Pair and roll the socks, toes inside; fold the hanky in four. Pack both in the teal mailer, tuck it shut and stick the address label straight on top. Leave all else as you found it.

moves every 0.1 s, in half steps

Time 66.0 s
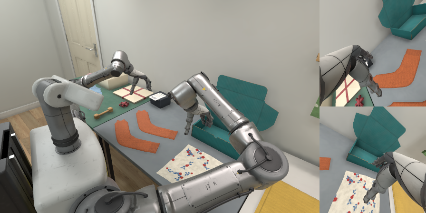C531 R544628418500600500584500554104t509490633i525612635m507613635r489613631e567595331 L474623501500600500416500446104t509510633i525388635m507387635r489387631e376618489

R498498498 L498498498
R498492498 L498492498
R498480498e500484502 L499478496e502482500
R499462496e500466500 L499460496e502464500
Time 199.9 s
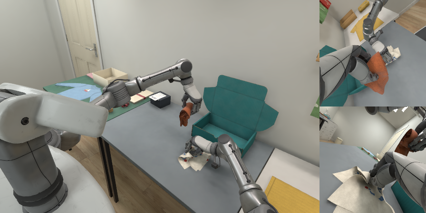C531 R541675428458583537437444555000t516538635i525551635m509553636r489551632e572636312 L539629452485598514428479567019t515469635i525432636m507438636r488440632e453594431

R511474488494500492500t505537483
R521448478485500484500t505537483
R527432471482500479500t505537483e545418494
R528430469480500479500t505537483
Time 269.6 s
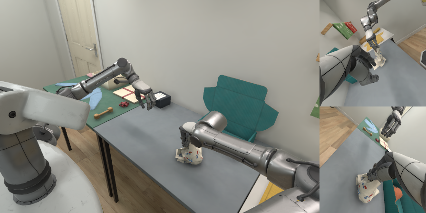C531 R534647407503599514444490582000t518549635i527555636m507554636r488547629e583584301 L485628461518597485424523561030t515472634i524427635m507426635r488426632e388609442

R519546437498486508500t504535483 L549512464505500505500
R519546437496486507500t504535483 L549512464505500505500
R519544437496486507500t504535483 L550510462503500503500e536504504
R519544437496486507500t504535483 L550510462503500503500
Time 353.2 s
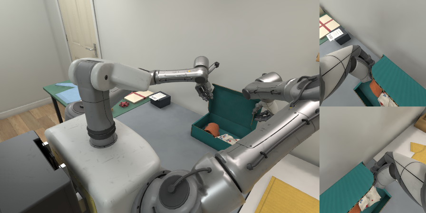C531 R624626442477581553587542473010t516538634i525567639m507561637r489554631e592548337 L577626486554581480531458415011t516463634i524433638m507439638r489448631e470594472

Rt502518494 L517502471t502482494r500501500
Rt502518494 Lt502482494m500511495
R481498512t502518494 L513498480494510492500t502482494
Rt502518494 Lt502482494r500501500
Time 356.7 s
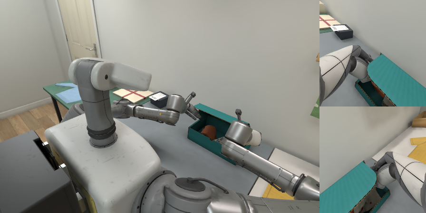C531 R603642420499565576598516487010t516537635i528569639m507557635r489554631e610610305 L557643465575566502518483403010t516464635i526431638m506443636r489450630e448637469

R499498496t500499500r500501500e497520487 L493500503t500501500r500499500
R504500493i500502500m500501500r500502500e497520487 L491500504i500499500m500499500r500498500
R506500493t500499500i500502500m500501500e497518487 L490498508t500500499i500499500m500499500
R503500488t500498500i499504500m500503500r500504500e497518487 L487498505t500503500i500497500m500497500r500496500
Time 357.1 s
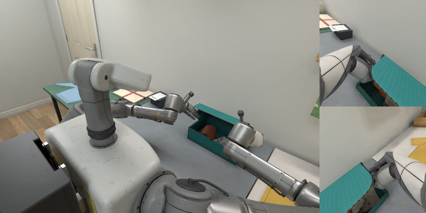C531 R605643419498565576598517489012t516535635i527568639m507559635r489556630e610614302 L555643466576565501516482403013t516465635i526429638m506441636r489449630e445637470

R487494476t499494499i499507498m500509500r500509500e494530482 L474494490t499506500i499495499m500491500r500491500
R470490460t499491499i499512495m500512500r500514501e489548475 L459492474t499508500i499495498m500491498r500483501
R468486454t498490499i498509493m500514500r500511500e488548473 L453488471t499509500i499496498m500485499r500481501
R473486455498498500500t498489500i499509497m500512500r500514501e489534475 L454486475502502502500t499509500i499496498m500487500r500487501
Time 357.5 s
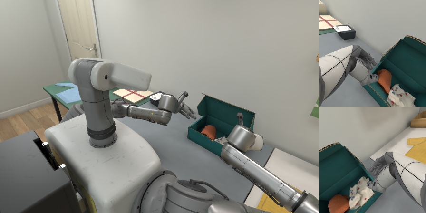C531 R600641411497565576598517489033t515526634i525578633m507573635r489569631e608621296 L547641462576565500515483403031t515474635i525424636m506428635r489430631e440637471

R490482463482484490500i500503501r500511500e501488478 L463484490511516517500t498510500i499494499m500487501r500486501
R502476472464468477500t499497500i500500502e512438482 L470478505519530533500t498511499i500492499m500490500r500488501
R515470479451456470500t500501500 L475474519527542545500t498511500i500490500m500490500r500487501
R521468480446452469500i500498500 L479468528530548550500t499509500i500491500m500491500r500489500
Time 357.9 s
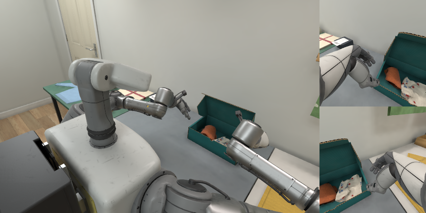C531 R601638405494580559600503506042t514521634i525580635m507578635r489579631e610612292 L542638462561579496499496400053t513485634i525416635m506416635r489417632e436627475

R524466483446450467500 L482468533529550554500t499505500
R528468486446450467500t500501500 L484468533529550554500t500501500i500498500
R532470493444450467500 L485466531531550554500t500499500
R534474504448452468500 L488462526530550550500
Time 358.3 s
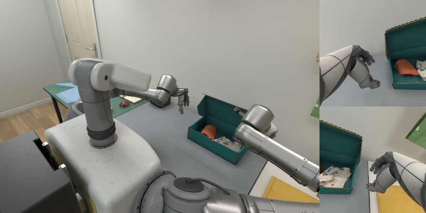C531 R608632401502598517588490547040t514522634i525579635m507578635r489579631e611596294 L537632470521598501458510410062t512489634i525410636m506410636r489410631e434608479

R544478524462458479500 L494448519526546537500
R557482546476464490500e501476541 L502434509520540521500e503434503
R567486565484468498500e501482549 L511412496513534507500
R572486578489470502500 L519400488508530500500
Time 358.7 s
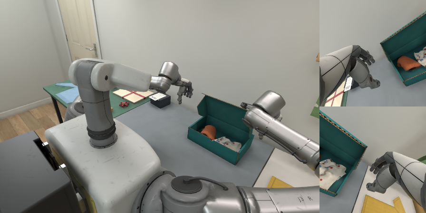C531 R619629409507600501574494567040t514523634i525579635m507578635r489579631e611590303 L537620472509599510436513425062t512488634i525410636m506410636r489410631e435594480

R575488585491470502500 L531406480505524495500
R569490582492472500500 L547422476503518495500
R546494552496482499500 L569450467
L588476459
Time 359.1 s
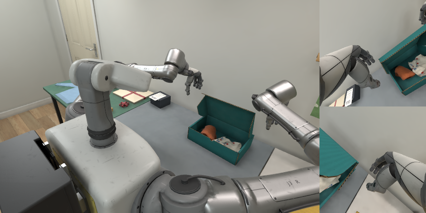C531 R632628425505600495560501580040t514523634i525579635m507578635r489579631e610589317 L550604467512599511426516434062t512488634i525410636m506410636r489410631e443586479

L597490453500496500500
L599492451500494502500e614486467
L601494453e612488460
L602494456498496500500e605488454
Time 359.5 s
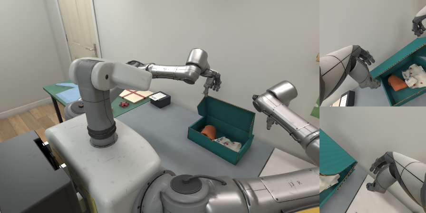C531 R633628424506600496560500580040t514523634i525579635m507578635r489579631e610589317 L571603457510599510428514432062t512488634i525410636m506410636r489410631e466583472

L601496455498494500500
L594496458
R498496500 L558496472
L519498488
